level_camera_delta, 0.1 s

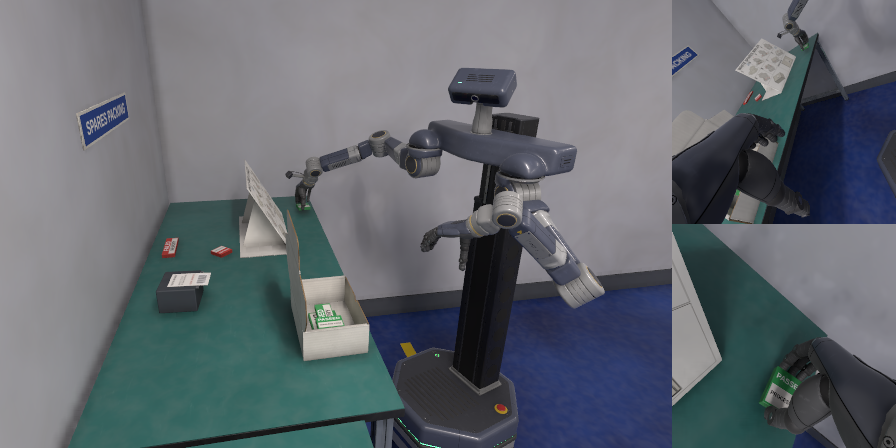R -155 695 1942, -6 100 -2, -35 0 94, 50, tips 16 13 124, 21 79 125, 4 79 125, -12 78 122, -28 76 109. L 305 533 1092, -15 98 15, 69 21 -70, 91, tips 15 6 125, 21 -100 125, 4 -100 125, -13 -101 121, -28 -99 105. Base. Camera 1552, 0 38 93, 100 -1 0

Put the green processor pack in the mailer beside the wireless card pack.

R500450501500500500485t500524496i500486498m500493499r500497500l500499500 L500500500500500500499t500500500i500499500m500499500r500499500l500499499 B500500500
